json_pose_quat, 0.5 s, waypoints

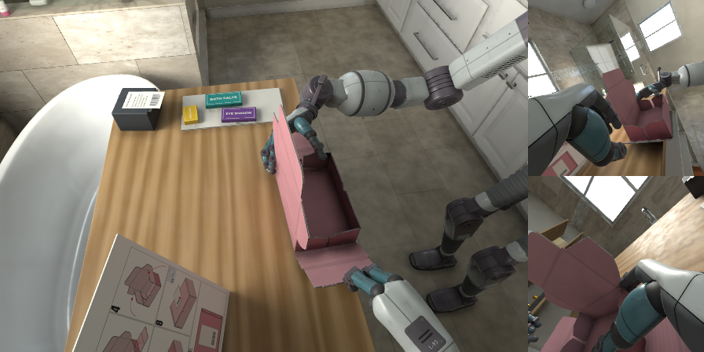R 751 -115 62, -6 98 -16, 100 5 -6, 114, tips 29 -8 153, 30 127 155, 6 125 154. L 705 264 153, 13 -52 -84, -44 73 -52, 27, tips 22 -34 154, 30 -82 154, 6 -81 155. Base. Camera 897 404 723, -7 -59 -81, -99 14 -2
{"right": {"position": [0.751, -0.115, 0.062], "rotation": [0.483, -0.539, -0.540, -0.430], "gripper": 0.114, "thumb": [0.029, -0.008, 0.153], "index": [0.030, 0.127, 0.155], "middle": [0.006, 0.125, 0.154]}, "left": {"position": [0.705, 0.264, 0.153], "rotation": [0.004, 0.237, -0.930, 0.279], "gripper": 0.027, "thumb": [0.022, -0.034, 0.154], "index": [0.030, -0.082, 0.154], "middle": [0.006, -0.081, 0.155]}, "base": [0.000, 0.000, 0.000]}

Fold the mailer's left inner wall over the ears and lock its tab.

{"right": {"position": [0.751, -0.114, 0.051], "rotation": [0.474, -0.528, -0.550, -0.442], "gripper": 0.107, "thumb": [0.014, -0.003, 0.153], "index": [0.030, 0.123, 0.154]}, "left": {"position": [0.714, 0.279, 0.084], "rotation": [-0.022, 0.083, -0.928, 0.364], "index": [0.030, -0.081, 0.154]}}
